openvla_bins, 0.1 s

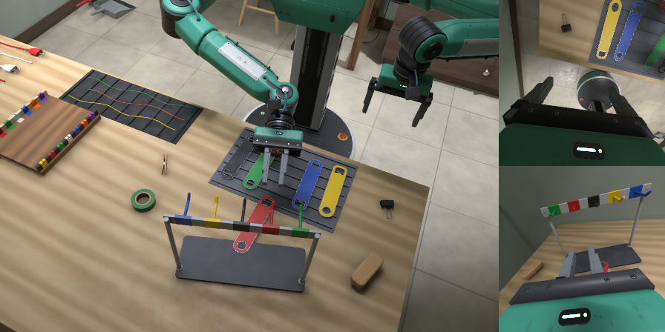R 53 32 882, -14 91 -38, -99 -12 7, 25. L 344 -127 963, -3 62 79, -93 -31 21, 110. Camera 887, 3 -62 -79

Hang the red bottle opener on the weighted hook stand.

127 130 129 132 130 128 58 128 128 128 128 128 128 255
